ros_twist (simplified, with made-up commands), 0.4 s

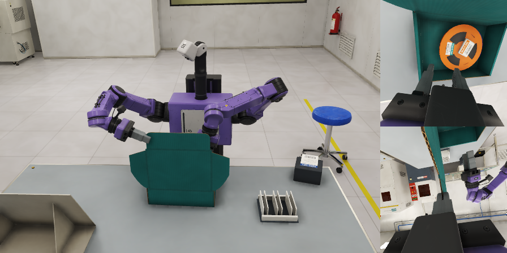R 594 -158 1123, -1 92 -40, -100 -2 -2, 2. L 466 45 968, 10 -23 -97, -12 -97 22, 42. Base. Camera 1785 186 1744, -90 -13 -42, -13 99 -3

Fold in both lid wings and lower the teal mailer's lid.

right_twist: {linear: {x: -0.062, y: 0.000, z: -0.028}, angular: {x: 0.02, y: -1.51, z: 0.00}}
right_gripper: {position: 0.000}
left_twist: {linear: {x: 0.037, y: 0.140, z: 0.037}, angular: {x: -0.64, y: 0.97, z: 1.11}}
left_gripper: {position: 0.000}
cmd_vel: {linear: {x: 0.000, y: 0.000}, angular: {z: 0.000}}
